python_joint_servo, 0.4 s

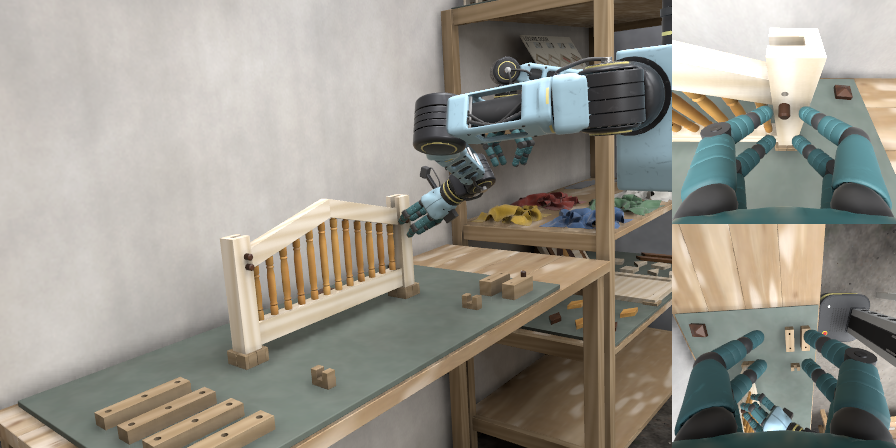R joints 90 42 -77 84 -91 104 41, 531 -226 317, -2 0 -100, -100 0 2, 40, tips 18 -28 131, 19 28 131, -19 28 131, -19 -28 130. L joints 88 18 -113 89 -153 66 12, 632 45 194, 82 5 -57, 5 -100 0, 26, tips 18 23 130, 19 -20 131, -19 -17 131, -19 17 131. Torso joints 755. Base. Camera -348 1189 485, 73 -66 -18, -68 -72 -8
right.servo_j([1.572, 0.738, -1.339, 1.467, -1.585, 1.815, 0.724])
right.gripper.move(0.040)
right.move_thumb(0.018, -0.028, 0.131)
right.move_index(0.019, 0.028, 0.131)
right.move_middle(-0.019, 0.028, 0.131)
right.move_ring(-0.019, -0.028, 0.130)
left.servo_j([1.528, 0.307, -1.964, 1.562, -2.678, 1.151, 0.217])
left.gripper.move(0.026)
left.move_thumb(0.018, 0.023, 0.130)
left.move_index(0.019, -0.020, 0.131)
left.move_middle(-0.019, -0.017, 0.131)
left.move_ring(-0.019, 0.017, 0.131)
torso.move(0.755)
base.move(0.000, 0.000, 0.000)

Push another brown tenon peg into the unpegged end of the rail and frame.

right.servo_j([1.573, 0.740, -1.339, 1.470, -1.585, 1.815, 0.725])
right.move_thumb(0.019, -0.028, 0.131)
left.servo_j([1.524, 0.336, -1.952, 1.703, -2.682, 1.258, 0.285])
left.move_thumb(0.018, 0.021, 0.131)
left.move_index(0.019, -0.021, 0.131)
left.move_middle(-0.019, -0.020, 0.130)
left.move_ring(-0.019, 0.019, 0.131)
